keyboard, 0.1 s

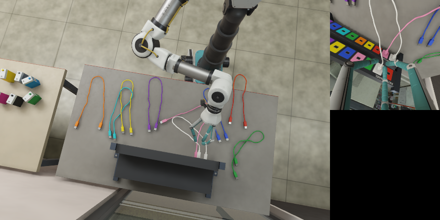R 170 1022 59, -11 81 -58, 98 0 -19, 18, tips 0 -29 200, 8 4 199, -7 4 199. Base. Camera 1218, 0 98 20, 100 0 0

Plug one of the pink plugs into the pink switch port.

> a12 f9 w8 e4 x1
